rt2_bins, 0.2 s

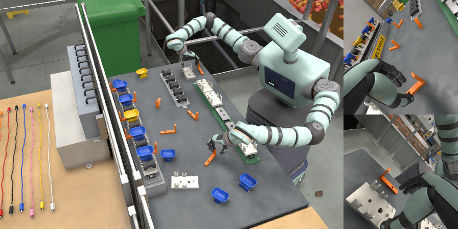R 357 -461 926, 0 0 -100, -93 37 0, 69, tips 13 -2 104, 17 80 105, 3 80 105. L 673 112 925, 0 0 -100, -28 96 0, 25, tips 12 -21 105, 18 -59 105, 3 -59 105. Base. Camera 1312 670 1904, -43 -59 -68, -80 60 -2

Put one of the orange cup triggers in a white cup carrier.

0 128 128 128 128 128 128 36 128 128 128 128 128 128 128 128 128 143 117 104 128 128 126 174 128 128 128 128 128 128 128 128 128 128 128 128
